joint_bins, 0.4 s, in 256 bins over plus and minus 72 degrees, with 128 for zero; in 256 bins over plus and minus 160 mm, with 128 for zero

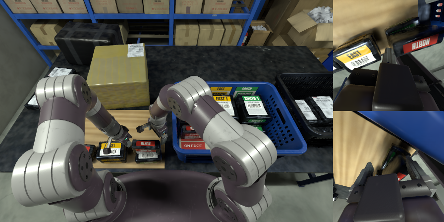R joints -35 26 47 80 9 24 79, 374 52 162, 0 8 -100, -78 -62 -5, 94. L joints 12 7 64 97 42 19 -79, 325 197 158, 0 -22 -98, -45 -87 20, 0. Torso joints 815. Base. Head 0 55. Camera 15 2 900, 57 0 -82, 0 -100 0

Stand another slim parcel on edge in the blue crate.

129 127 129 129 129 127 126 254 130 129 128 128 127 128 127 0 128 128 128 128 128 128
